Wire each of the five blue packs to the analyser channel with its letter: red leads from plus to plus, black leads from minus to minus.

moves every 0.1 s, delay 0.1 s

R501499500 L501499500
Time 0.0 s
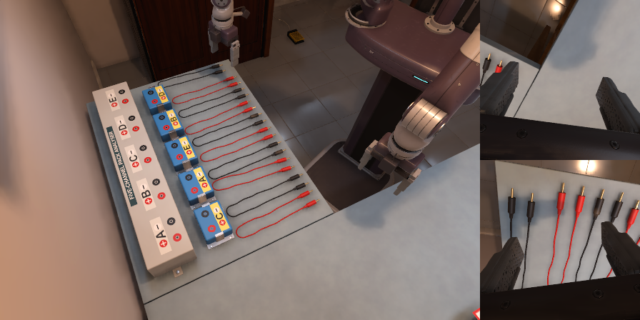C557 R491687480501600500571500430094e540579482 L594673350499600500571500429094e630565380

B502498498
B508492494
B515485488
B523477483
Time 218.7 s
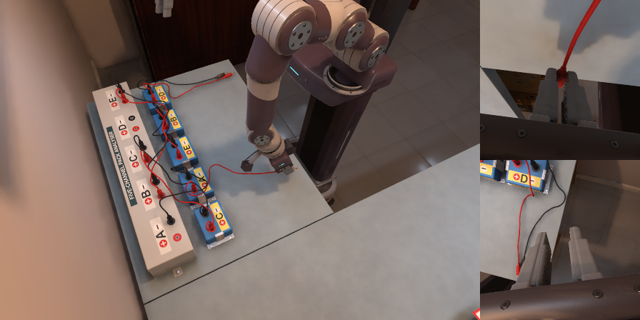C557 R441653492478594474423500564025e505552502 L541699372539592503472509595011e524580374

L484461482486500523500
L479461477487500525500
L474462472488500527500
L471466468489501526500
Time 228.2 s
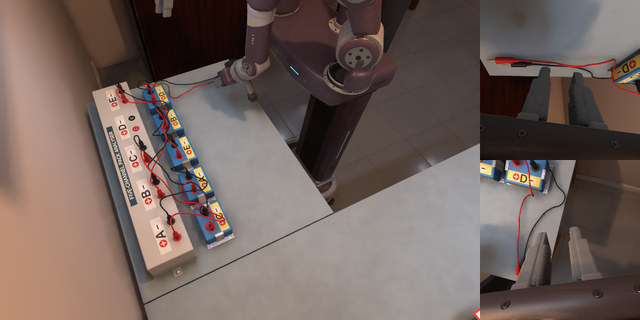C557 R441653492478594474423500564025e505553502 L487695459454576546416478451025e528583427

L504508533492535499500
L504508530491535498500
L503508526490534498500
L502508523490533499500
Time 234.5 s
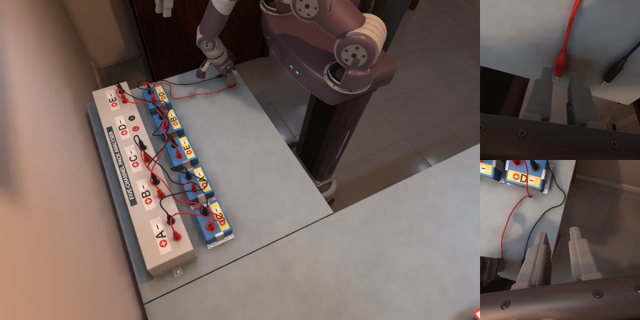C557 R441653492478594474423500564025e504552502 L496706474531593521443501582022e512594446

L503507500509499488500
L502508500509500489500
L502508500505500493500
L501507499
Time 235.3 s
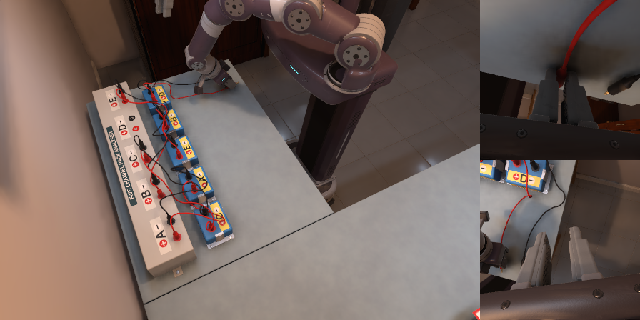C557 R441653492478594474423500564025e504552502 L497712474547582533443501582011e506608441

hold
L501499499
L501494499
L501487499501500501500
L500478499503500506500
L499471498504500513500
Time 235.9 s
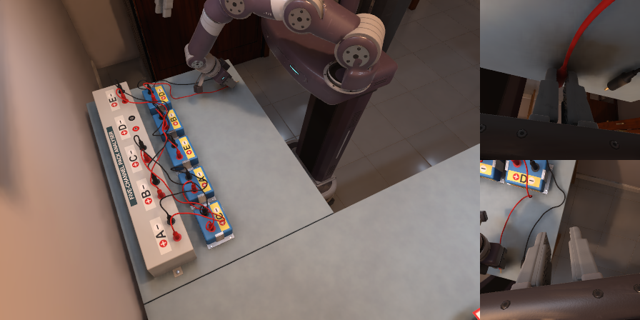C557 R440653492478594474423500564025e504552502 L497710474547582533443500582011e506605441

L497465494504500517500
L493461489504500520500
L487458483504500523500
L482458478503500525500
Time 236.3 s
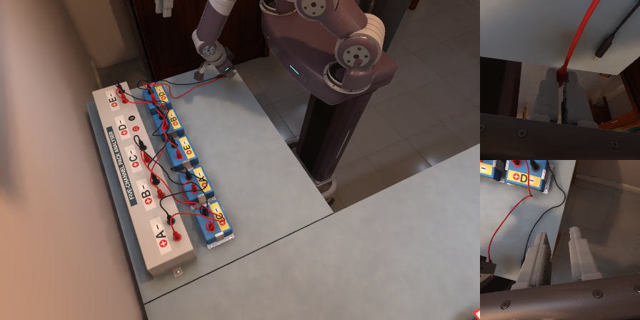C557 R441653492479594474423500564025e504552502 L495695472525589539445480581011e513584437

L478461473500500525500
L474464469497499524500
L470468467495498524500
L468472465494498524500
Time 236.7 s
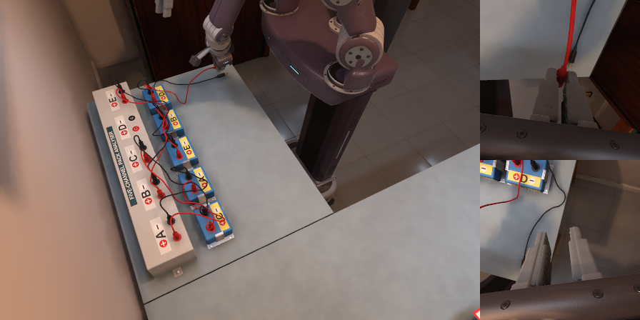C557 R441653492479594474423500564025e504552502 L485678460490591539456460580011e526566427

L466475462492498523500
L464479460489497522500
L462483459487496521500
L461487458485495520500
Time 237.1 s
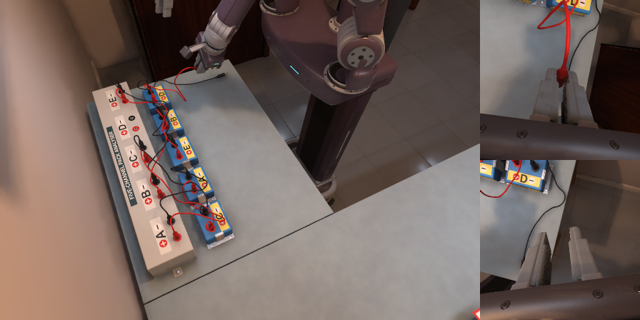C557 R440653492478594474423500564025e504552502 L470667443458586527467457584011e537562420

L461492459483494519500
L462496460481492518500
L466501465480492516500
L472506471480492512500
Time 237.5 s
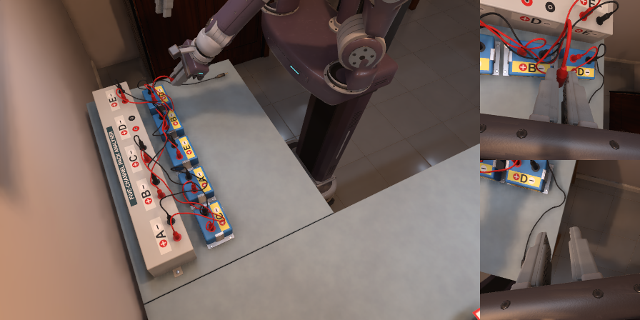C557 R441653492478594474423500564025e504552502 L453664425434575502470471591011e542574418

L479509479482491509500
L484511486484492507500
Re500501500 L490512491487493505500e482519511
L494511495490494504500e484515510
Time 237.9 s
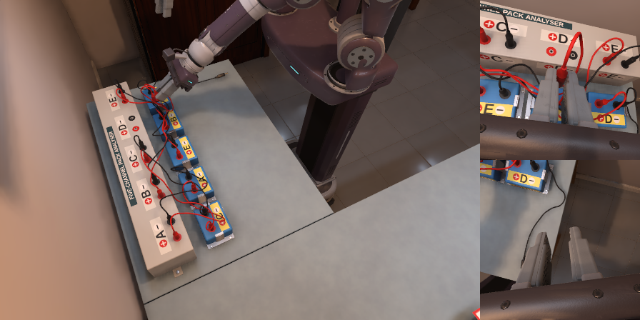C557 R440653492478594474423500564025e504552502 L443668414427563474461493592011e538588421

L497507499494497503500e492511507
Le498505503
Re498498500
hold
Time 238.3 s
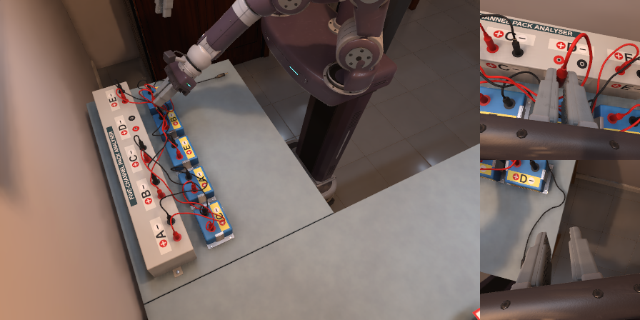C557 R440653492478594474423500564025e505552502 L441671413427557464456500590011e534592423

hold
hold
hold
L486487492
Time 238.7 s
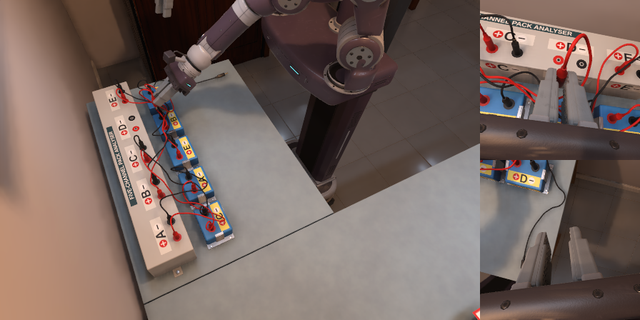C557 R440653492478594474423500564025e504552502 L441672413426557464456500590011e534592423

L471479485
L463493482
L464513482500500500500
L476527487
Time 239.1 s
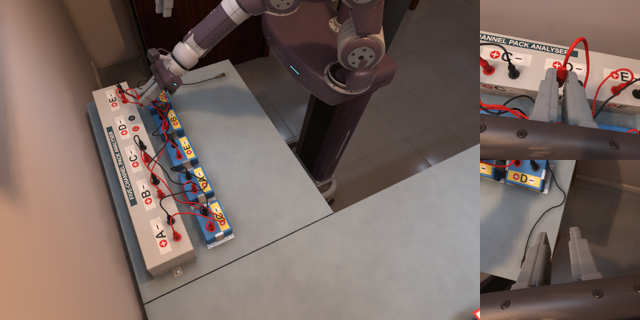C557 R441653492478594474423500564025e504552502 L430667408427558464456500590011e527592421

L490532494
L499528498
L502521500
L502511500
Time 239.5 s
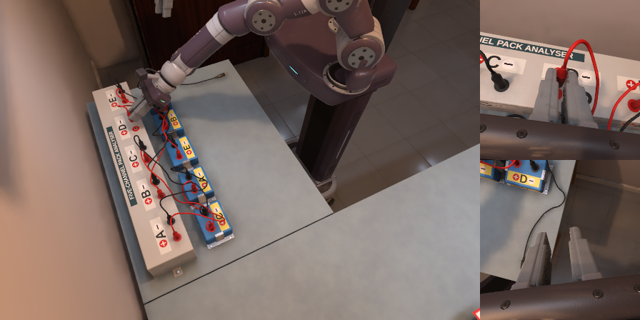C557 R440653492478594474423500564025e505552502 L423680404427558464456500590011e520604420

L501503500
hold
hold
L501503500
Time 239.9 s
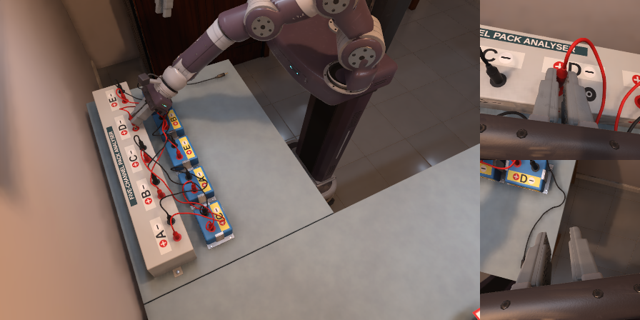C557 R440653492478594474423500564025e505552502 L423683405427557464456500590011e520606420

L501507500
L501508500
L502509500
L502510500
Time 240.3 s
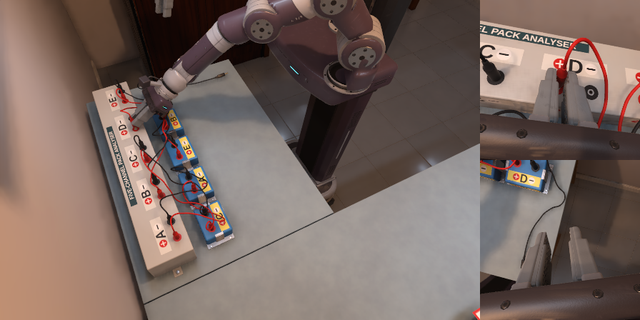C557 R440653492478594474423500564025e505552502 L423686405427557464456500590011e519609420

L502514500
L502515500
L501518500
L501515500
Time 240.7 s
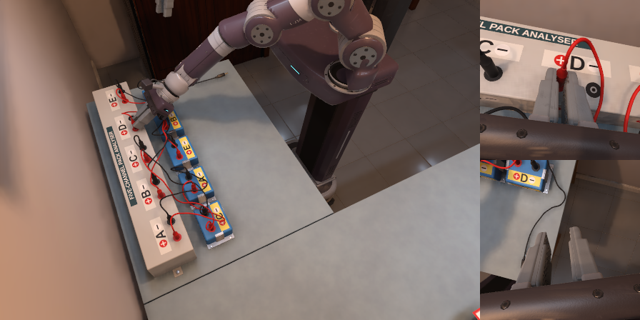C557 R441653492478594474423500564025e504552502 L423689405426556463455500589011e519613420

hold
L502515500
hold
L502513500
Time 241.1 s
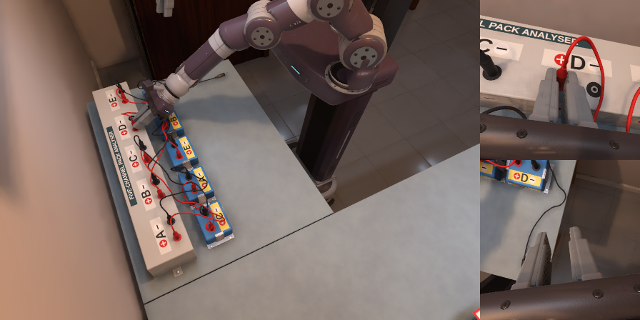C557 R441653492478594474423500564025e504552502 L423689405425554462455500589011e519614420

L502507500
L502501500
L502500500
L502499500501500498514
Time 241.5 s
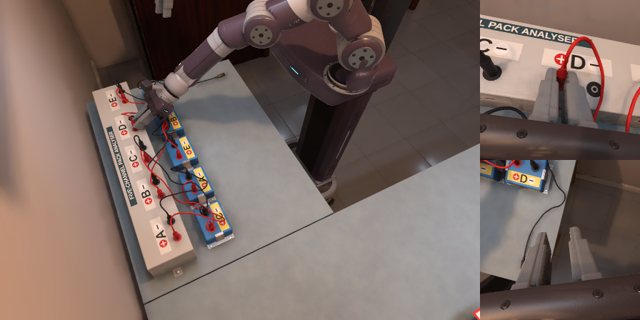C557 R440653492479594474423500564025e504552502 L423689405426557463456500590011e519612420

hold
hold
L502499500500501500500
L502498500
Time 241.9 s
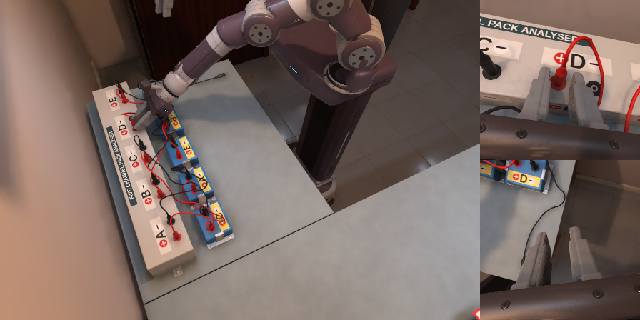C557 R440653492478594474423500564025e505552502 L423689405427558464456500590025e518611420

L507493502
L515487506
L521481509
L522478511501500500500
